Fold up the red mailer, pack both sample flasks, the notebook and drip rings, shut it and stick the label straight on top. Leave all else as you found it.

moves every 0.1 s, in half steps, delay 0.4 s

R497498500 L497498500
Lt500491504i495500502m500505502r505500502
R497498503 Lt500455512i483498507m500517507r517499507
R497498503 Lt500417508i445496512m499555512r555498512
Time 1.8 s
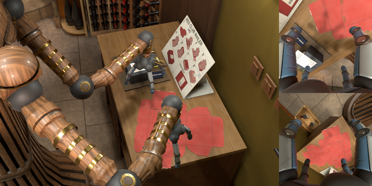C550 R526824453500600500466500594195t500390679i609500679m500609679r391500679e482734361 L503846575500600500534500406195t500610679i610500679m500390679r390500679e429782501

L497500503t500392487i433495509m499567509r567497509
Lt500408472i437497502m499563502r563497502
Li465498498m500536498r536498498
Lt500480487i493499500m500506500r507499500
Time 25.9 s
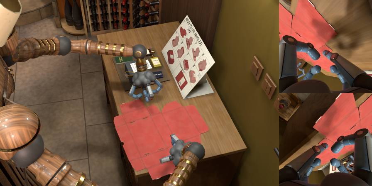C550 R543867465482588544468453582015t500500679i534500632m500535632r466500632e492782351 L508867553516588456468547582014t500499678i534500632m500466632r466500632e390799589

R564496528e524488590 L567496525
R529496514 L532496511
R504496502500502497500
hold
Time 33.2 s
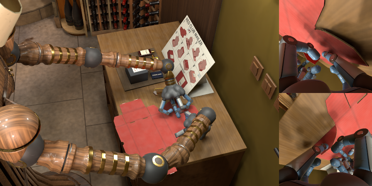C550 R561868498487593534467463587014t500501678i534500632m500535632r466500632e506772396 L548877531524574438473567569010t500495676i534500632m500466632r466500632e432793560

R496516504508502503500 L496456501t500517509
R496504501 L491438514507500502500t500514507
Rt500493504 L483440532515500505500t500499500
L476456547522500509500t500491496e497462538
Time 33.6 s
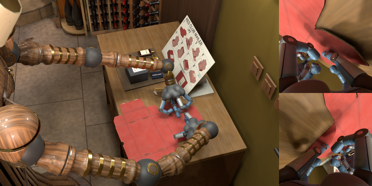C550 R559875503479582553470443576010t500505676i534500632m500535632r466500632e501784397 L548876531524574438473567569012t500497677i534500632m500466632r466500632e432793560

Rt500492505 L475474559527500511500t500488494
Rt500492505 L474484563531502512500
Rt500491506 L472488561531502512500t500496498
Rt500489506 L475490559531500512500
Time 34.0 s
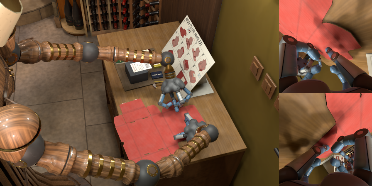C550 R559876504479580556471440575009t500506675i534500632m500535632r466500632e499787398 L546866536522580444471560575026t500511684i534500632m500466632r466500632e428791568

Rt500488507 L478500553531500512500
Rt500490505 L483514538531500512500e531468493
Rt500487507 L489534521532500514500
L495544510532500514500
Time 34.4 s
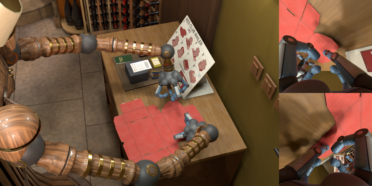C550 R559875504479580556472440575008t500506676i534500632m500535632r466500632e499787397 L541863551515592464467539586015t500501679i534500632m500466632r466500632e426783576

Rt500486507 L496550501531500512500
Rt500487506 L499538499528500509500
Rt500486507 L500518492521500508500
Rt500482509 L503502486515500505500
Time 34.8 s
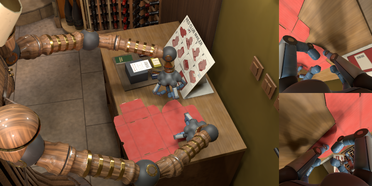C550 R559875504479580556472440575009t500505676i534500632m500535632r466500632e499786397 L537868559505599486464515592015t500500679i534500632m500466632r466500632e430778576

L504498480511500503500
Rt500481509 L505490479507500502500
Rt500481509 L505478482
Rt500480509 L505468476497502500500
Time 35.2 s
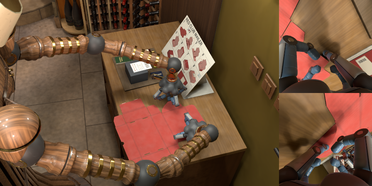C550 R559875504479580556472440575010t500505676i534500632m500535632r466500632e499787397 L537875560498600504464495593015t500500679i534500632m500466632r466500632e437777568

L510462469490502498500t500497498
Rt500479509 L513464464480500494500t500495497e503492503
Rt500481509 L513474458472500488500t500494496e491504514
L511488462466500488500t500494497
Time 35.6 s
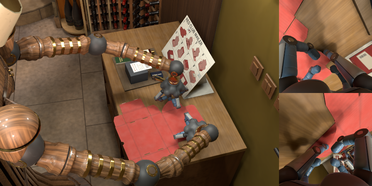C550 R559875504479580556472440575012t500503677i534500632m500535632r466500632e499786397 L539872556497600509464491593018t500504681i534500632m500466632r466500632e440775565

L508504471464500487500t500495497
L508512473464500485500
L508512473464500485500t500497498
L510516469465500486500
